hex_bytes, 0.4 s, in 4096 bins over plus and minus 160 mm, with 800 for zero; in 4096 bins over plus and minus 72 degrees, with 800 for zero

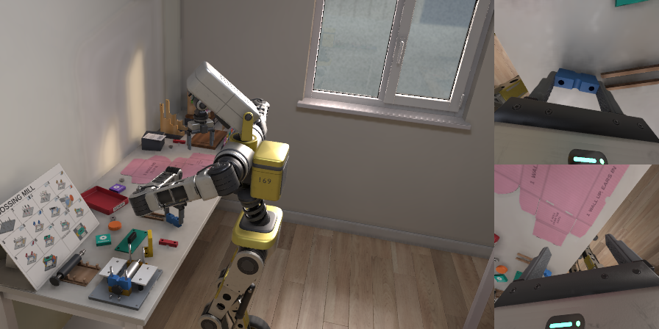R -170 841 1893, 1 100 0, 86 -1 52, 104. L -250 1042 1566, 0 100 0, -80 0 59, 73. Base. Camera 1072, 3 44 90, 100 -6 0

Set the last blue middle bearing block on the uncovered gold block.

8008008008008008000EC80180179E8008008006F2800800800
